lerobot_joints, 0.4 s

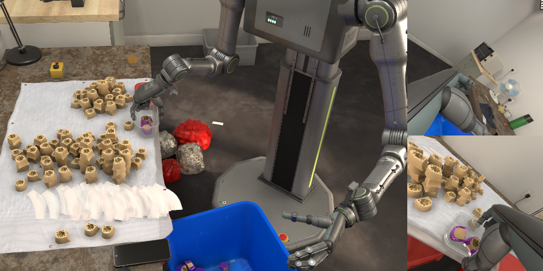R joints -9 7 125 -21 -91 40, 419 -396 796, -5 -5 -100, 69 -72 0, 54, tips 18 7 148, 18 105 149, 7 52 82, -11 48 73, -25 48 66. L joints 0 26 93 82 -16 34, 656 360 914, 62 -78 -8, -78 -62 9, 114, tips 18 13 147, 25 -124 148, 5 -124 149, -15 -125 145, -33 -123 122. Torso joints 807. Camera 1425 634 1915, -61 -46 -65, -62 78 3
{"right_j1.pos": -9.4, "right_j2.pos": 7.5, "right_j3.pos": 124.9, "right_j4.pos": -20.7, "right_j5.pos": -91.2, "right_j6.pos": 40.0, "right_grip.pos": 47, "right_thumb_x.pos": 17.7, "right_thumb_y.pos": 6.6, "right_thumb_z.pos": 148.0, "right_index_x.pos": 18.2, "right_index_y.pos": 105.1, "right_index_z.pos": 149.2, "right_middle_x.pos": 7.1, "right_middle_y.pos": 51.8, "right_middle_z.pos": 82.2, "right_ring_x.pos": -11.4, "right_ring_y.pos": 47.8, "right_ring_z.pos": 73.2, "right_little_x.pos": -24.7, "right_little_y.pos": 47.6, "right_little_z.pos": 66.1, "left_j1.pos": 0.0, "left_j2.pos": 25.7, "left_j3.pos": 92.5, "left_j4.pos": 82.4, "left_j5.pos": -16.3, "left_j6.pos": 34.4, "left_grip.pos": 100, "left_thumb_x.pos": 17.9, "left_thumb_y.pos": 12.6, "left_thumb_z.pos": 147.0, "left_index_x.pos": 25.1, "left_index_y.pos": -124.1, "left_index_z.pos": 148.4, "left_middle_x.pos": 4.7, "left_middle_y.pos": -124.5, "left_middle_z.pos": 149.1, "left_ring_x.pos": -14.9, "left_ring_y.pos": -125.3, "left_ring_z.pos": 144.7, "left_little_x.pos": -33.4, "left_little_y.pos": -123.0, "left_little_z.pos": 122.4, "t1.pos": 807.3}

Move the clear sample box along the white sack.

{"right_j1.pos": -5.4, "right_j2.pos": 5.6, "right_j3.pos": 131.1, "right_j4.pos": -20.5, "right_j5.pos": -98.1, "right_j6.pos": 31.5, "right_grip.pos": 34, "right_thumb_x.pos": 17.9, "right_thumb_y.pos": 18.9, "right_thumb_z.pos": 147.9, "right_index_x.pos": 18.5, "right_index_y.pos": 93.8, "right_index_z.pos": 149.4, "right_middle_x.pos": 7.3, "right_middle_y.pos": 51.8, "right_middle_z.pos": 76.9, "right_ring_x.pos": -11.4, "right_ring_y.pos": 48.3, "right_ring_z.pos": 69.9, "right_little_x.pos": -24.8, "right_little_y.pos": 47.6, "right_little_z.pos": 62.1, "left_j1.pos": 0.0, "left_j2.pos": 25.7, "left_j3.pos": 92.5, "left_j4.pos": 82.5, "left_j5.pos": -16.3, "left_j6.pos": 34.3, "left_grip.pos": 100, "left_thumb_x.pos": 17.9, "left_thumb_y.pos": 12.6, "left_thumb_z.pos": 147.0, "left_index_x.pos": 25.1, "left_index_y.pos": -124.1, "left_index_z.pos": 148.4, "left_middle_x.pos": 4.7, "left_middle_y.pos": -124.5, "left_middle_z.pos": 149.1, "left_ring_x.pos": -14.9, "left_ring_y.pos": -125.3, "left_ring_z.pos": 144.7, "left_little_x.pos": -33.4, "left_little_y.pos": -123.0, "left_little_z.pos": 122.4, "t1.pos": 807.4}
